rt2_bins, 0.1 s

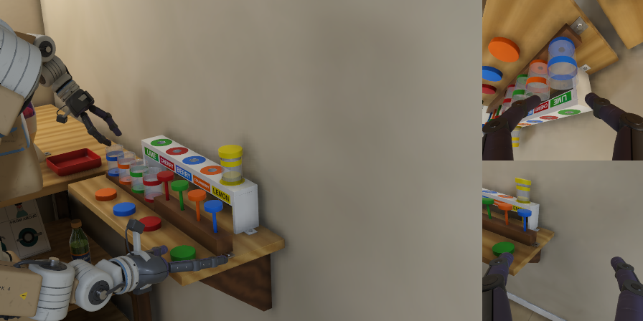R 329 -196 113, 94 26 -21, 29 -94 16, 126, tips 0 -74 146, 0 74 147. L 491 482 124, 45 -46 -76, 71 70 0, 59, tips 0 38 146, 0 -37 147. Base. Camera -221 -1208 741, 52 78 -36, 82 -57 -4

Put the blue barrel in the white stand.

0 128 128 128 128 128 128 0 128 128 128 128 128 128 128 128 121 128 128 128 136 128 128 128 128 128 128 128 128 128
